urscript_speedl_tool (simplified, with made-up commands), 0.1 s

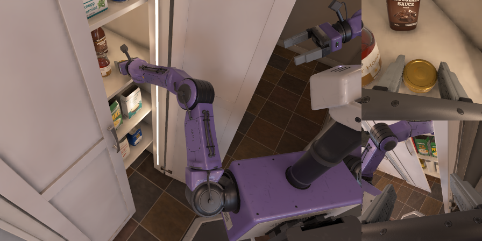R 396 417 637, -86 51 -5, 0 9 100, 94. L -218 698 883, -48 41 77, 85 0 53, 58. Camera 1800, 6 78 62, 100 -8 0

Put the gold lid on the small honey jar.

right: speedl(in_tool([0.000, 0.000, 0.000, 0.00, 0.00, 0.00]), a=5)
right: rq_move(0)
left: speedl(in_tool([0.009, -0.003, -0.002, 0.00, 0.00, 0.00]), a=5)
left: rq_move(125)
